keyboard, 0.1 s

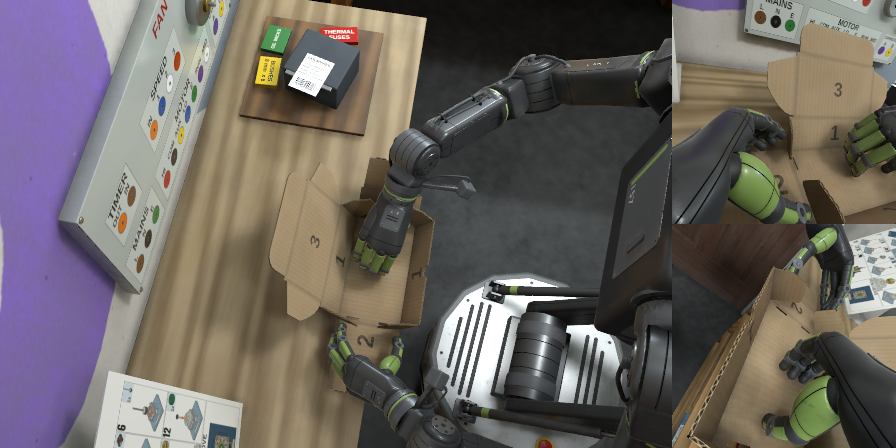R 97 1155 440, -11 99 3, -31 -1 -95, 52, tips 14 14 124, 20 82 125, 4 78 125, -12 80 122, -27 82 109. L 63 1123 271, 7 60 80, 98 10 -16, 80, tips 15 1 124, 21 -94 126, 4 -94 125, -12 -94 121, -28 -95 107. Base. Camera 1973, 1 92 39, 100 -1 0

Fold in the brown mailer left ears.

R> a2 r7 s1 x8 L> a1
